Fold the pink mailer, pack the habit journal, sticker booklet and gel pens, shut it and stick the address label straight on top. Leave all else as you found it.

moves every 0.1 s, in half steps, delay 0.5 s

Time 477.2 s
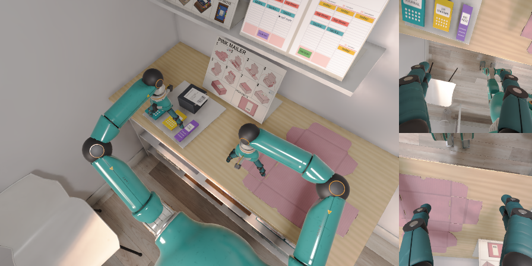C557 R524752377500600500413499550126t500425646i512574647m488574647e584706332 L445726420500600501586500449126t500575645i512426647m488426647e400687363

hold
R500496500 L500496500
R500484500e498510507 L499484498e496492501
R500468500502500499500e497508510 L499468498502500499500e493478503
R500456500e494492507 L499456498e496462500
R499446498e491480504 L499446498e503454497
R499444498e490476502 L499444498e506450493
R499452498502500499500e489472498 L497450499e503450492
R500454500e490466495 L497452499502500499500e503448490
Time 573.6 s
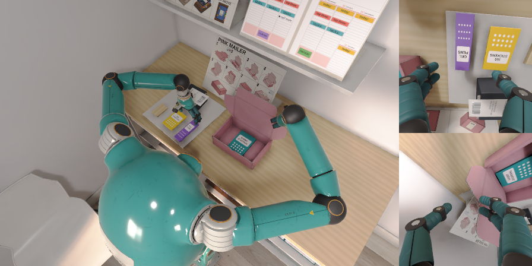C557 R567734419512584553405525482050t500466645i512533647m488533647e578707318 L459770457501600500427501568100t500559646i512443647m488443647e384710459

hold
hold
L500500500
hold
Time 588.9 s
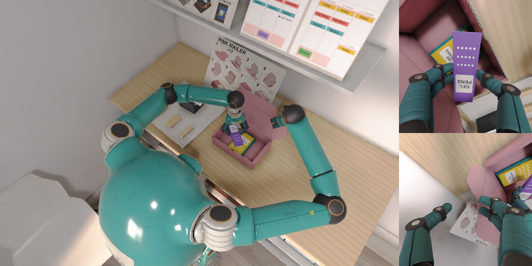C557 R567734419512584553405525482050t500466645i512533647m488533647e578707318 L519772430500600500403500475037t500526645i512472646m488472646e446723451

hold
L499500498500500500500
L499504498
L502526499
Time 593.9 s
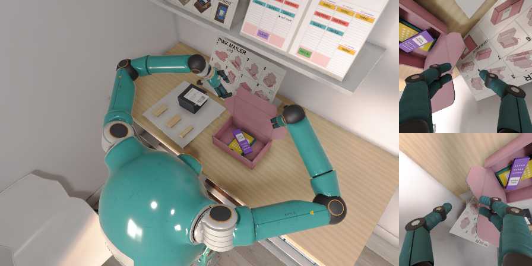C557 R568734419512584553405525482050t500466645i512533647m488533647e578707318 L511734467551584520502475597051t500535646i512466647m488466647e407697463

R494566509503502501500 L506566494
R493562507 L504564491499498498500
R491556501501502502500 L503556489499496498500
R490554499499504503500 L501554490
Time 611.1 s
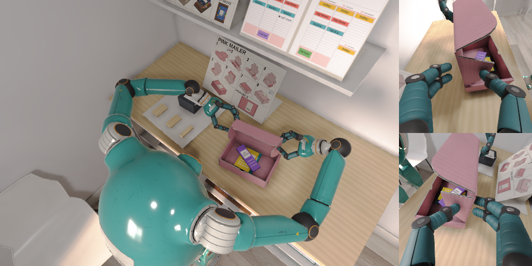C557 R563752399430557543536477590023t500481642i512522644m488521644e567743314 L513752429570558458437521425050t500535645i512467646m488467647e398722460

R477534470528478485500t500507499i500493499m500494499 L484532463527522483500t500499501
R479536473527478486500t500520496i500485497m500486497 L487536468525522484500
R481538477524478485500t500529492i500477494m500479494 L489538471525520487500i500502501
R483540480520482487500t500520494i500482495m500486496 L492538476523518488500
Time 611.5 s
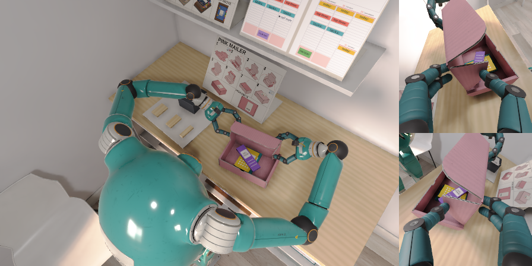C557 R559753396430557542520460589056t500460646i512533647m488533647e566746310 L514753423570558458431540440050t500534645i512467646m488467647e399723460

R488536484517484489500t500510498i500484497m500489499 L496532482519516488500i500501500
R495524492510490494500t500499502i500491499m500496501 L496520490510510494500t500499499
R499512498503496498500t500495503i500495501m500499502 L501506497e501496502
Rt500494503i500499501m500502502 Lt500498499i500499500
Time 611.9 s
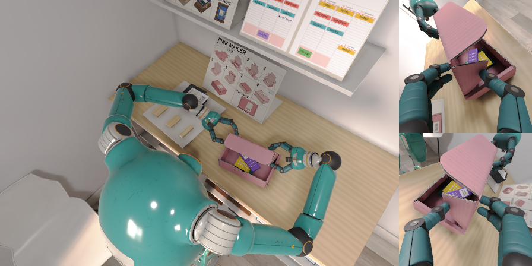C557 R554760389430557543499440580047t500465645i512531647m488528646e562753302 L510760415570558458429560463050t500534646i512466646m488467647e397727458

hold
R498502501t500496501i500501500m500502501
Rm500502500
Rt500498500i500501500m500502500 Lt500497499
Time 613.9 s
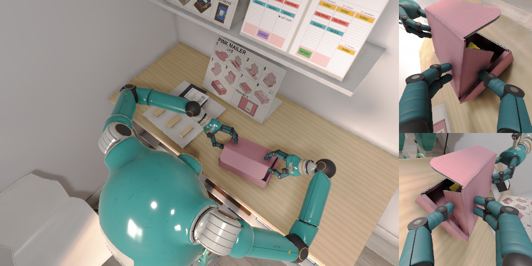C557 R551767386429557542486431570036t500470645i512524647m488523646e559756299 L510771414566564461426565483047t500531645i512467647m488467647e400729458

R501428452492514491500t500503500e514478458 Lt500512502
R480426456490514492500t500507500 Lt500513502i500505500
R449438475490514492500 Lt500514502
R425458493490514492500 Lt500515502i500505500
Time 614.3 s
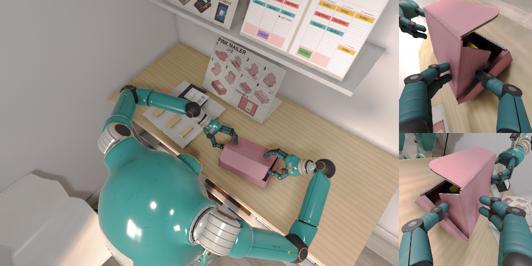C557 R551767386429557542485431570058t500459645i512534646m488534646e559756299 L510772413566564460426565483044t500527644i512464647m488467647e400730458

R417482518492512495500 Lt500516502
R418500539494508499500 Lt500516502
R419506548497506499500 Lt500517502i500504500
R425506546497506499500 Lt500518502
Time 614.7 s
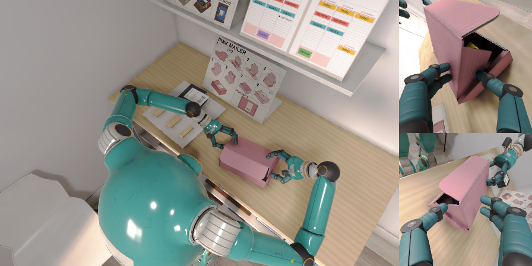C557 R551753376438564545488435575059t500459645i512535647m488535646e562752290 L510771413566564460426565483045t500528644i512465647m488467647e400730458

R454504529e494510539 Lt500518502
R486502511 L498518501t500519503
R501500502500500500500
Lt500520502
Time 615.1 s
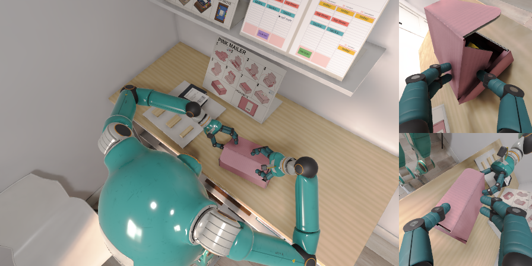C557 R534748379445569546492441580055t500463645i512535647m488535646e562751292 L510771414566564461426565483046t500530644i512467647m488467647e400730458

Lt500520502
Lt500521502
R500504500 Li500502500
R497520502 Lt500521501
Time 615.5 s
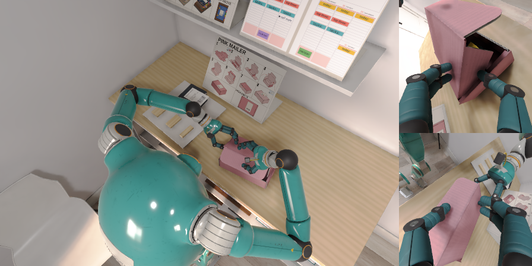C557 R523749386446570546494442581055t500463645i512535647m488535646e562753299 L511771414566564461426565483046t500531644i512468647m488467647e401730458

R492536503 L497520499t500521501i500501500
R495538508498504501500
R503532512495506503500 Lt500521501
R512532519494508506500 Li500500499
R519534526494510506500
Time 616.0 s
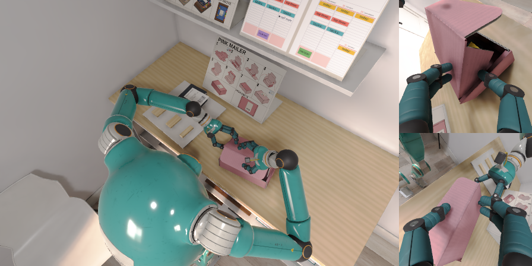C557 R523749386446570546494442581055t500463645i512535647m488535646e561753299 L511771414566564461426565483047t500532645i512468647m488467647e401729458

R520532528491512508500
R521526527487516510500t500500501 Li500499501
R518522517482522513500 Li500499501
R515518509480530517500
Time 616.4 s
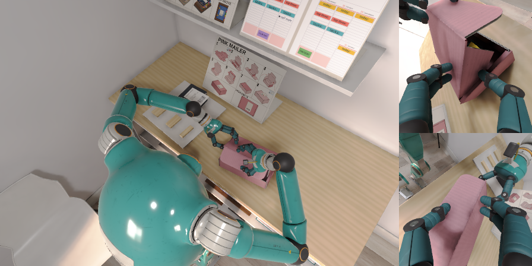C557 R522757387446571546497443582055t500463645i512535647m488535646e559757298 L511771414566564461426565483048t500532645i512468647m488467647e401729458

R515516505477532519500t500501500 Lt500521500
R515514505477532519500
R512518504482526516500t500502500
R510522501486520511500 L496520500
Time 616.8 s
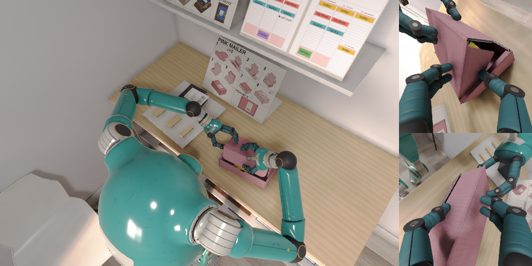C557 R526763392446570546508449586055t500463645i512535647m488535646e557758300 L511771414566564461426565483048t500532645i512468646m488467647e401729458

R503526493490512506500t500504499i500498500e485514491 Lt500520501
R499530491t500507499i500495500m500491500e484516486
R499522494m500491500
R501514497t500507499i500497499 Lt500520502
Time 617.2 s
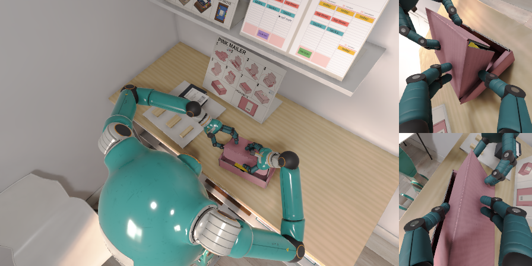C557 R529766393446570547533467588057t500462646i512535647m488537646e557759300 L511771414566564461426565483048t500533644i512467647m488467647e401730458

R502508499497500502500
hold
hold
R500506500497502502500 L497508502t500520502
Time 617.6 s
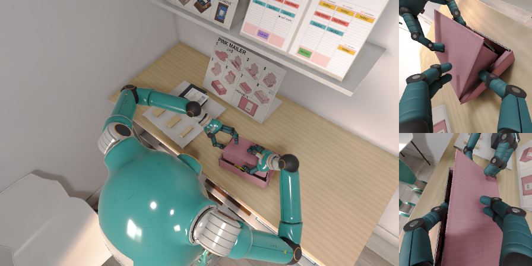C557 R529770393447570548543474586059t500461646i512533647m488542646e554761298 L511771414566564461426566483049t500533644i512467647m488467647e401730458

R497504499495504503500t500503500i500503501m500493500 L495498503
R496504498493504504500t500497500i500509501m500498500 L488494503
R495506496493504504500t500493500i500513501m500501500 L477492505t500515501
R493510493493506504500t500494500 L467486511500498504500t500511500
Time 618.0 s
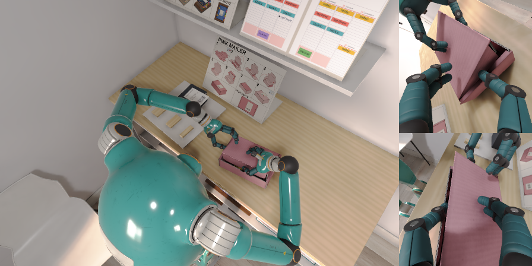C557 R529771392447570548543474586057t500462646i512530646m488542647e554762297 L511771414566564461426566483048t500532644i512467647m488467647e401730458

R492512491492506505500t500496500 L461470520501496509500t500494500
R493516493492504505500t500498500 L453460527501496513500t500486499
R494516494493502504500m500496500 L451460528501496513500t500486499
R495516496495502503500m500495500 L467474518501498509500
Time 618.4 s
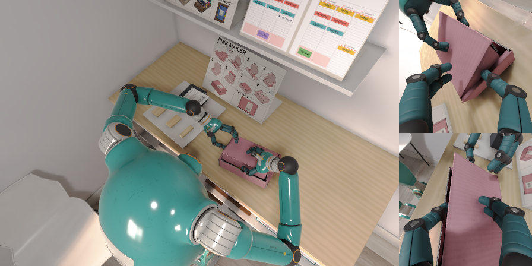C557 R529771392447570548546475586060t500461646i512533647m488543647e553762297 L510769414566564461426565483055t500539646i512467647m488467647e400728458

R495516496m500494500
R498516497m500493500
R498516497m500492500 L503502501t500499500
R498514497m500491500
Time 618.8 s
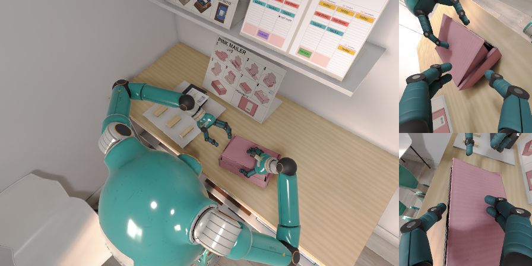C557 R528772391447570548550480585074t500454646i512543647m488548646e553763295 L501763418563569463423561482059t500543647i512467647m488467647e393721459

R498512497
R498510497m500491500
hold
hold
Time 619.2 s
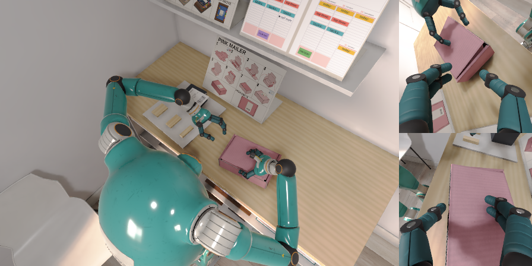C557 R527775391447570547551482584074t500454646i512543647m488548646e552764295 L497760421560571464421558481051t500535646i512467647m488467647e389716459

Rm500493501
hold
hold
R497482499t500508500i500492500m500490500 L475490516512500519500t500502500i500498500m500498500
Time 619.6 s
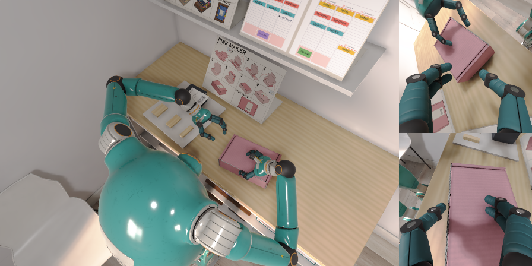C557 R527776390447570547551482584073t500454646i512543647m488545646e551764294 L497760421560571464421558481050t500534646i512467647m488467647e390716459

R502460496493502500500t500512500i500488500m500488500 L452480532522500538500
R531442490474514493500t500512500i500488500m500488500 L446476545526502542500
R558442483454528486500t500512500i500488500m500487500 L452486551528508541500
R572446483444540483500t500512500i500487500m500487500e577402544 L465496573531520535500
R574456487444548483500t500513500i500487500m500487500e579378536 L480506590530530529500
R574470498447558479500t500512500i500492500m500494500e569372535 L486510598529534527500
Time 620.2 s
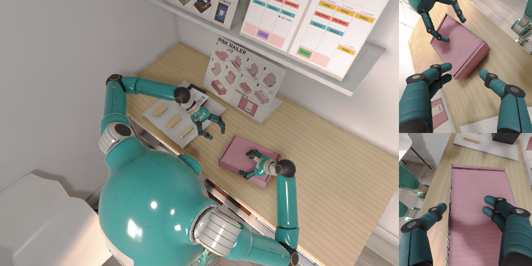C557 R527774390447570547551483584064t500458646i512540647m488538647e551764294 L494759423554578468416551484051t500535646i512467647m488466647e390714460

R574486508450566477500t500506499i500494499m500495499e550380542 L489512599529536527500
R568498514458574479500t500503499m500496499e531400542 L489512599525536529500
R561506519467580481500t500508497i500492498m500491498e515432543 L487512600523536530500
R554514523474584481500t500502499i500498499m500498499e506452543 L486512598522538531500
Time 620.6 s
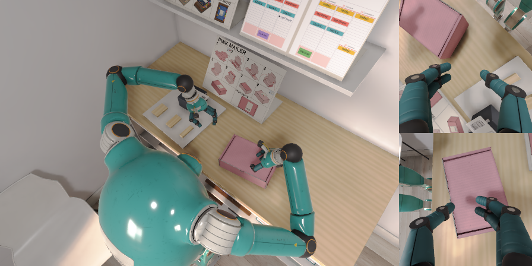C557 R540762386463588531569503573034t500473646i512525647m488523647e564749302 L484756437528595484404528502053t500536646i512466647m488465647e394704462

R547518523481580481500t500507498i500495498m500496498e500472542 L487512597520538532500
R527512514490550487500t500497502i500502501m500503501 L487512597517538532500
R508506505 L489512592515534531500
L493506556510522520500
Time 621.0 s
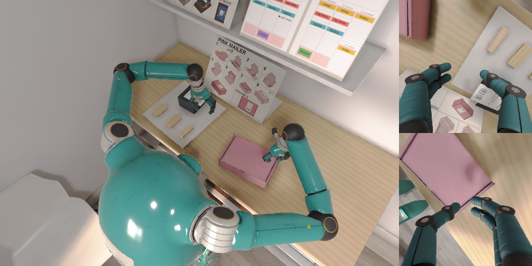C557 R555760388488599510596509527018t500482645i512517646m488516646e576724310 L481759459505600498405505531054t500536646i512466647m488465647e402702463

L498502520
hold
hold
hold
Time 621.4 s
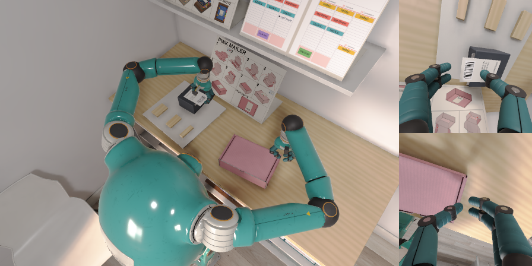C557 R564763391500600500598500481011t500486645i512514646m488514646e576718318 L478761481483598513419479555054t500536646i512466647m488465647e413701463

hold
L502528499
R500500500500502500500 L503550498500498500500
L503550498
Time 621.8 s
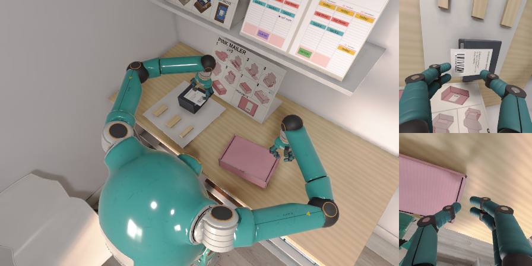C557 R564763391500600500598500481015t500483646i512516646m488516647e576718318 L477761486478596517424472559054t500536646i512466647m488465647e417701463

R500500500500500500500 L500534500
L498530501
L498526501
L498516501e500500500
hold
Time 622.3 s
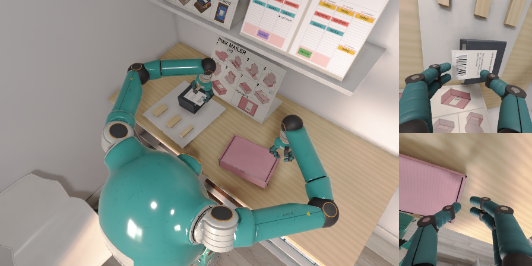C557 R564763391500600500598500481016t500483646i512516646m488516647e576718318 L477767485478596517424472559054t500536646i512466647m488465647e417704463

L500500500
hold
Lt500496500i500504500m500504500
L493500504t500495500i500505500m500505500
